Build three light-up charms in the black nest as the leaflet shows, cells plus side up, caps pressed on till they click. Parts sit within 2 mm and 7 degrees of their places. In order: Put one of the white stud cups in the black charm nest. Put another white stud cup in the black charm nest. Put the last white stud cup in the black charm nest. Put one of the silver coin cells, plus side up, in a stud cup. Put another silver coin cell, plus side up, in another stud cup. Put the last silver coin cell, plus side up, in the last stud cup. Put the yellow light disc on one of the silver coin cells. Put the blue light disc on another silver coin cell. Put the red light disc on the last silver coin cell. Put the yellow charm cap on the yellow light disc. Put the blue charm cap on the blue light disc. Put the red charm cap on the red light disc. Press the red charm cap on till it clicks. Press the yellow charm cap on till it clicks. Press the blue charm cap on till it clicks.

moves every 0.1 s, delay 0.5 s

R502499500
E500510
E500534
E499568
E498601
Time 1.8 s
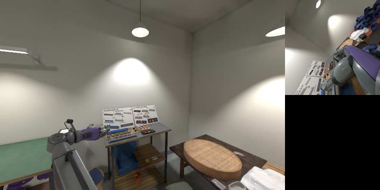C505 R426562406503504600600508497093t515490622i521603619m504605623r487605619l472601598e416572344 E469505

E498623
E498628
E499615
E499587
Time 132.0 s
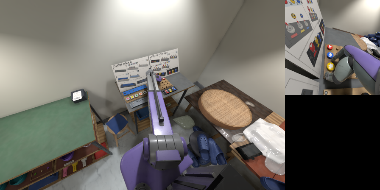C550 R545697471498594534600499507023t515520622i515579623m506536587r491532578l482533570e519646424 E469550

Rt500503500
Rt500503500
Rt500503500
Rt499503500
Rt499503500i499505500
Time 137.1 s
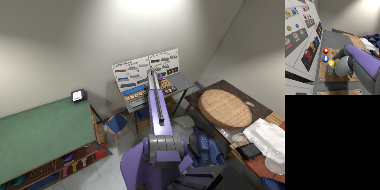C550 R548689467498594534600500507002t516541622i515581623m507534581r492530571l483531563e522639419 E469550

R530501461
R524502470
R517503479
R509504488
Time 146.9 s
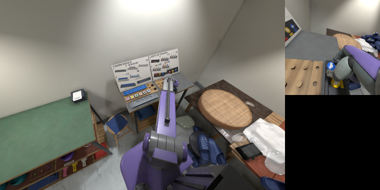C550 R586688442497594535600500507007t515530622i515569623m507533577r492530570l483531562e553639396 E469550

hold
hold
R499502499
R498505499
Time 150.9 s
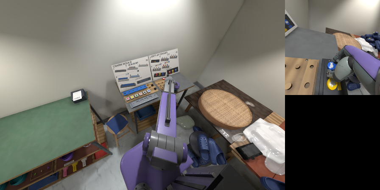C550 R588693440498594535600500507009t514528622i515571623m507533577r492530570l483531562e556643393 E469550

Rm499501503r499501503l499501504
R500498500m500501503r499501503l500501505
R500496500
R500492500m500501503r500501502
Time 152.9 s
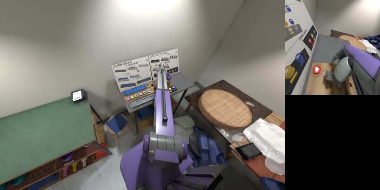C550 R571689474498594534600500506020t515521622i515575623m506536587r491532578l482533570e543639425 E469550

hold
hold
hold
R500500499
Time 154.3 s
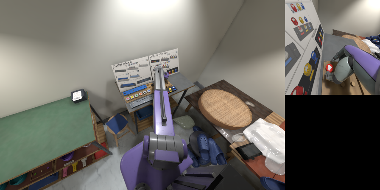C550 R567693482498594535600500507020t515521622i515575623m506536587r491532578l482533570e539643434 E469550

R500503499
hold
hold
Rt500501500
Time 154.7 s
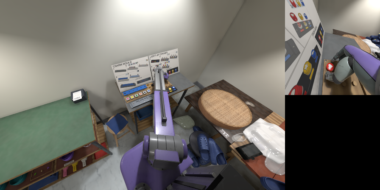C550 R567696482498594535600500507020t515521622i515575623m506536587r491532578l482533570e539645434 E469550

Rt500505500i500497500
hold
Ri500497500
Rt500504500i500497500
Rt500504500i500497500
Ri500497500
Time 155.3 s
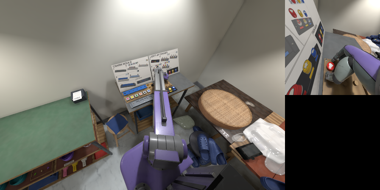C550 R567697482498594535600500507020t515521622i515575623m506536587r491532578l482533570e539647434 E469550

Rt500504500i500497500
Rt500500499i500501500
Rt500505498i500496499m500499498r500499497l501499499
Rm500498496r500499496l501499497
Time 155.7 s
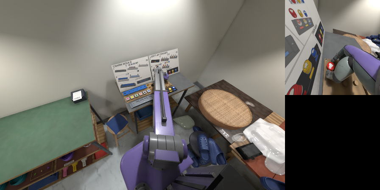C550 R567697482498594535600500507013t515526622i515571623m506536587r491532578l482533570e539647434 E469550

Rt500504499i500495499r500499496l501499496
Rt500503500m500498496r500499496l501499496
Rm500499496r500499496l501500497
Ri501497500r500499496
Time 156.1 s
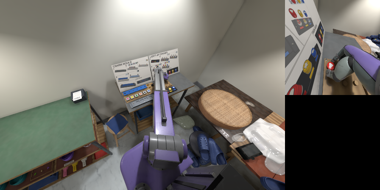C550 R567697482498594535600500507010t515528622i515570623m506536587r491532578l482533570e539647434 E469550

Rm500500497
hold
hold
R500498499
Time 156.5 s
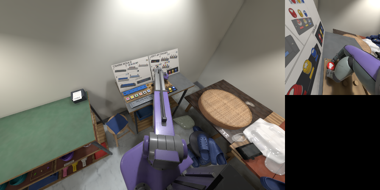C550 R567697482498594535600500507008t515529622i515569622m507534582r491530574l483531565e539647434 E469550

hold
hold
hold
R500495500
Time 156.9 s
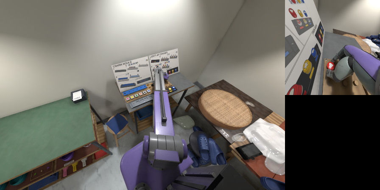C550 R567697482498594535600500507008t515529622i516569623m507534579r492530572l483531564e539647434 E469550

R500491499
R500484498
R500480496
R500480489
R499484480
R499489467
R499494458
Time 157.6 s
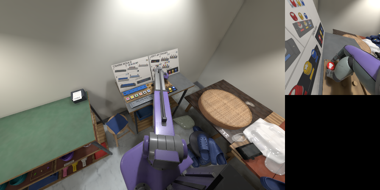C550 R567695482498594535600500507008t515529622i516569623m507534579r492530572l483531564e539646434 E469550

R499498450
R499499447
R499499445
R499499446
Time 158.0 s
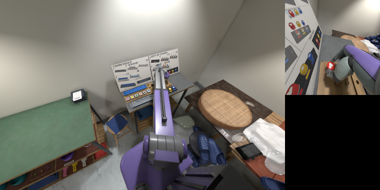C550 R567689477498594535600500507008t515529622i516569623m507534579r492530572l483531564e539640431 E469550

R499500446
R499500446
R499501453t501504499i500496500m500499499r500500497l501500500
R499502460m500499498l501500499
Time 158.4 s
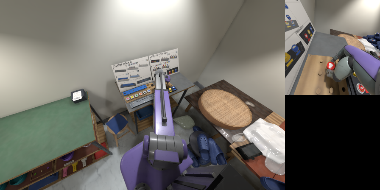C550 R567688459498594535600500507008t515529622i516569623m507534579r492530572l483531564e538638413 E469550

R499503472t501505499i500495500
R499504481t501506499i500493499
R499504491
R500503496
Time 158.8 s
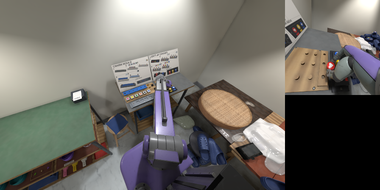C550 R567688439498594535600500507008t515529622i516569623m507534579r492530572l483531564e538638393 E469550

Ri501495499m500500501r500500499l500500501
R500500500
hold
hold
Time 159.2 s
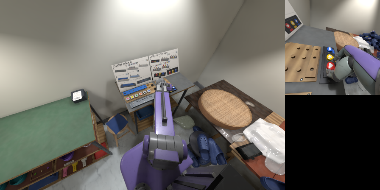C550 R566689429498594535600500507007t516529622i515568623m507533577r492530570l483531562e537639382 E469550

hold
R500503500
R500506500
R500507500
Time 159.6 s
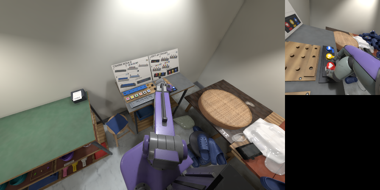C550 R566690428498594535600500507007t516529622i515568623m507533578r492530570l483531562e537639381 E469550

R500506500
R500504500
R500503500
hold
hold
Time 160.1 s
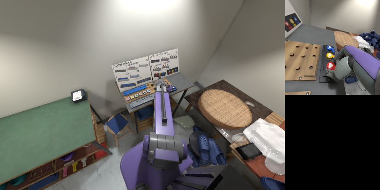C550 R566691428498594535600500507007t516529622i515569623m507533578r492530570l482531563e537640381 E469550

hold
hold
Rt499504499i500496500
Rt500501500i500499500r500500499
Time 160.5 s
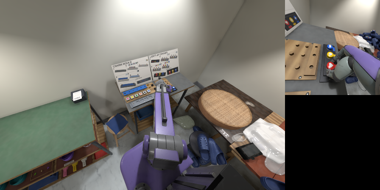C550 R566693429498594535600500507007t516529622i515569623m507533578r492530570l482531563e537642381 E469550

Rt500499500i500500499r499500500
Ri500500499r500500501
Rt500499500i500501500r501500500
Rt500499500i500502500r500500499
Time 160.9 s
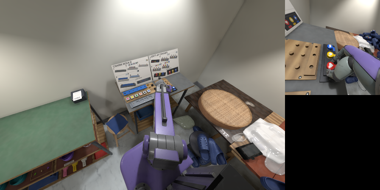C550 R566693428498594535600500507007t516529622i515569623m507533578r492530570l482531563e537642381 E469550

Rt500497500i500503501r500500499
Rt500495500i500504500m500500502r499500501l500500501
Rt500494500m500501503r500501503l500500502
Rm500503505r500500504l500501504
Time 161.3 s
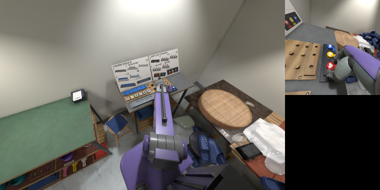C550 R566693428498594535600500507009t515528622i515570622m507533578r492530571l482531563e537642381 E469550

Rm500503505r500500504
Rm500501504r499501503l500501504
Rm499501503r499501503
Rm499501503
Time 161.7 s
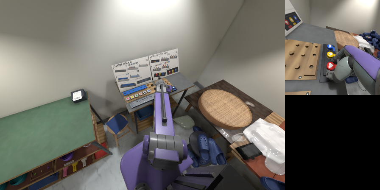C550 R566693428498594535600500507014t515524622i515574623m507533579r492530571l482531563e537642381 E469550

Rl500500502
hold
Rl500500502
hold
hold
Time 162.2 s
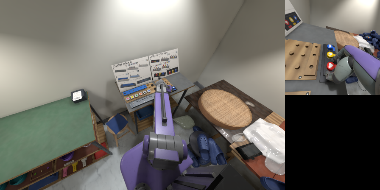C550 R566693428498594535600500507019t515521622i515575623m506536585r491531577l482532568e537642381 E469550

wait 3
R500499499
R500497499
R500494499
R500491500
R500488500
R500486500
R500485500
R500488499
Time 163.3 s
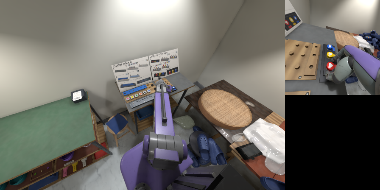C550 R566693428498594535600500507020t515521622i515575623m506537587r491531578l482532570e537642381 E469550

R500491500
R500495500
hold
hold
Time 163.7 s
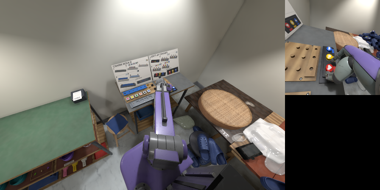C550 R566688428498594535600500507020t515521622i515575623m506537587r491531578l482532570e537639381 E469550

hold
hold
hold
hold
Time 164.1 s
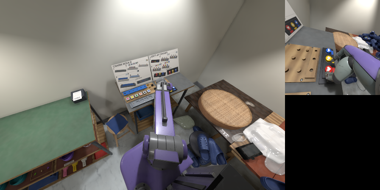C550 R566685428498594535600500507020t515521622i515575623m506537587r491531578l482532570e537636381 E469550

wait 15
Rt501500500i500501500
Rt520505500i500512499m500502508r500501503
Rt543528492i503539490m498532532r498511520l499502506
Rt551550476i507556477m497581531r493556539l489527530
Rt533564461i510552470m497599508r492593523l479565527
Rt501561457i508528480m501582481r494592499l477579507
Rt486540472i505509491r496562477l484561487
Rt489518486i502502498m502510493r500517490l496525487
Rt493500501i497487512m500491508r500501499l501510491
Rt495484510i491459525m499455522r501477514l502494504
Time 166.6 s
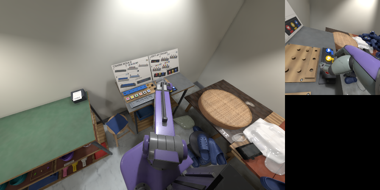C550 R566685428498594535600500507030t556543617i517609616m504565618r489544600l481536580e537636381 E469550

Rt486469513i492429525m500417509r504429512l507462515
Rt476458506i496428512m502407481r507407486l516428503
Rt471460496i500453501m502436471r508422466l518428482
Rt479471494m502470471l509452471
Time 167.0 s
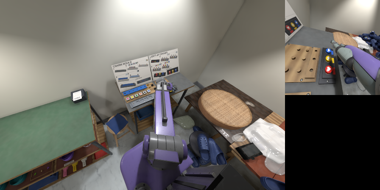C550 R566685428498594535600500507025t559602575i526637596m505646601r483636599l458614588e537636381 E469550

Rt486483495l507482477
Rt494494497m500496493r500497493
Ri500498499m500498496l502499496
R500499499499500500500t499499499i500495499m500499498
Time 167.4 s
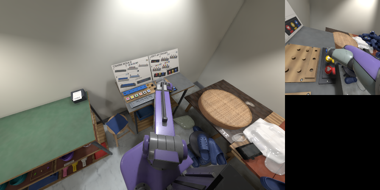C550 R566685428498594535600500507000t545576587i517574623m504567617r486571615l471580602e537636381 E469550

R500500499r500500499
R501502499498500499500
R501506499497500499500t499499500
R501509500
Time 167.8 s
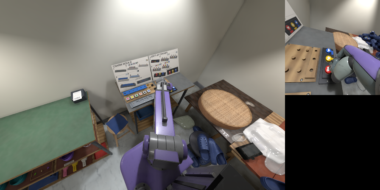C550 R566685428498594535600500507000t523546581i518554621m506537589r491532580l479533573e537636381 E469550

R500510500498500500500t499500500
R500508500
R500505499
R500503499
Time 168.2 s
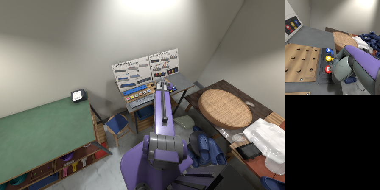C550 R566686428498594534600500507000t522545580i518550619m506536587r491531578l480532571e537636381 E469550

hold
hold
hold
hold
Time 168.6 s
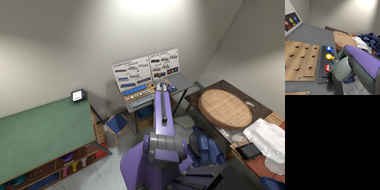C550 R566689428498595531600500507000t521545580i518550619m506536587r491531578l480532571e537638383 E469550

R500502500
R500504500
R500505500
R500505500
R500506500
R500508500
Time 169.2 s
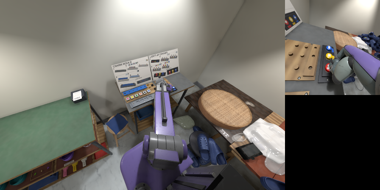C550 R566690428498595531600500507000t521545580i518550619m506536587r491531578l480532571e537639383 E469550

R499509501
R499510501i500502501
R500500501
R499500501i499504501
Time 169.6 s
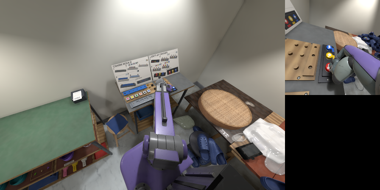C550 R567692428499595531600499507000t521545580i518549619m506536587r491531578l480532571e537640383 E469550

Ri499504501
Ri499503501
hold
hold
